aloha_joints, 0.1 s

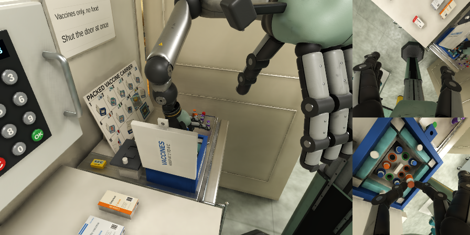R joints 91 51 -121 106 -75 5 -48, 379 -327 150, -32 -7 -95, -92 -19 33, 13, tips 0 -17 145, 23 97 134, 0 14 147, -23 97 134. L joints 133 23 -96 115 -84 41 -88, 407 62 526, 0 0 -100, 0 -100 0, 126, tips 0 76 145, 23 -74 147, 0 -74 147, -23 -74 147. Torso joints 935. Base. Camera 595 230 665, -26 -78 -57, -95 31 1
[2.322, 0.403, -1.673, 1.998, -1.459, 0.708, -1.541, 1.00, 0.000, 0.076, 0.145, 0.023, -0.074, 0.147, 0.000, -0.074, 0.147, -0.023, -0.074, 0.147, 1.588, 0.885, -2.110, 1.850, -1.309, 0.087, -0.846, 0.10, 0.000, -0.017, 0.145, 0.023, 0.097, 0.134, 0.000, 0.014, 0.147, -0.023, 0.097, 0.134, 0.935, 0.000, 0.000, 0.000]

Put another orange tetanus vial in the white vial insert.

[2.322, 0.401, -1.670, 2.001, -1.459, 0.708, -1.537, 1.00, 0.000, 0.076, 0.145, 0.023, -0.074, 0.147, 0.000, -0.074, 0.147, -0.023, -0.074, 0.147, 1.500, 0.803, -2.109, 1.753, -1.250, 0.070, -0.856, 0.08, 0.000, -0.015, 0.145, 0.023, 0.097, 0.133, 0.000, 0.012, 0.146, -0.023, 0.097, 0.134, 0.935, 0.000, 0.000, 0.000]
